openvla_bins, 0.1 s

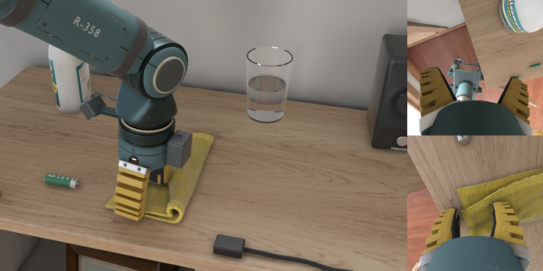R -80 76 737, -9 82 57, 35 -51 79, 55. L -399 -216 858, -1 84 55, 74 37 -56, 87. Camera 1292, 1 -84 -55

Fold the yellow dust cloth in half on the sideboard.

128 129 128 128 128 128 131 128 128 128 128 128 128 254
